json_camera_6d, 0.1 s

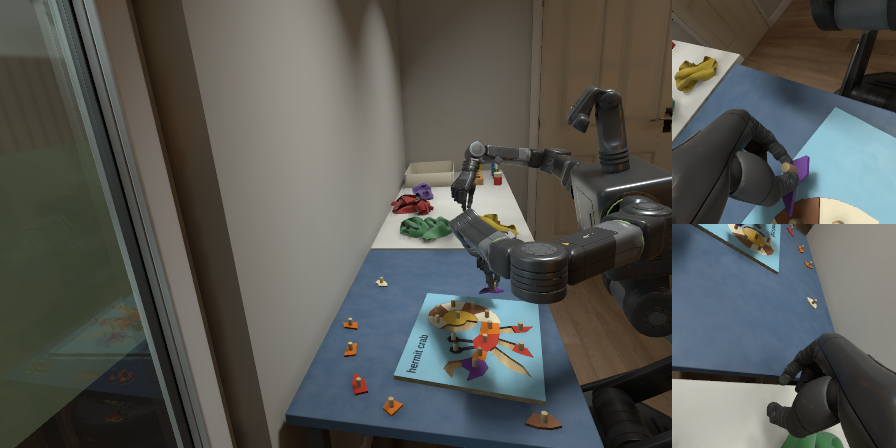R 513 -67 1618, 11 95 30, -68 29 -68, 12, tips 15 28 124, 15 66 126, 6 43 74, -10 40 66, -22 40 59. L 442 168 1157, 13 97 23, -70 25 -67, 1, tips 15 -36 124, 16 -57 125, 6 -45 63, -10 -42 56, -22 -42 51. Base. Camera 639, -11 -95 -30
{"right": {"position": [0.513, -0.067, 1.618], "rotation": [0.728, 0.131, -0.673, -0.678, 0.291, -0.675], "gripper": 0.012, "thumb": [0.015, 0.028, 0.124], "index": [0.015, 0.066, 0.126], "middle": [0.006, 0.043, 0.074], "ring": [-0.010, 0.040, 0.066], "little": [-0.022, 0.040, 0.059]}, "left": {"position": [0.442, 0.168, 1.157], "rotation": [0.705, 0.074, -0.706, -0.698, 0.250, -0.671], "gripper": 0.001, "thumb": [0.015, -0.036, 0.124], "index": [0.016, -0.057, 0.125], "middle": [0.006, -0.045, 0.063], "ring": [-0.010, -0.042, 0.056], "little": [-0.022, -0.042, 0.051]}, "base": [0.000, 0.000, 0.000]}

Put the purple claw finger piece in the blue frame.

{"right": {"position": [0.513, -0.067, 1.618], "rotation": [0.728, 0.132, -0.673, -0.677, 0.292, -0.675], "gripper": 0.012, "thumb": [0.015, 0.027, 0.124], "index": [0.015, 0.066, 0.125], "middle": [0.006, 0.043, 0.074], "ring": [-0.010, 0.040, 0.066], "little": [-0.021, 0.040, 0.059]}, "left": {"position": [0.405, 0.187, 1.113], "rotation": [0.816, 0.005, -0.578, -0.560, 0.254, -0.789], "gripper": 0.000, "thumb": [0.016, -0.050, 0.120], "index": [0.018, -0.044, 0.121], "middle": [0.006, -0.045, 0.063], "ring": [-0.011, -0.042, 0.056], "little": [-0.021, -0.041, 0.051]}, "base": [0.000, 0.000, 0.000]}
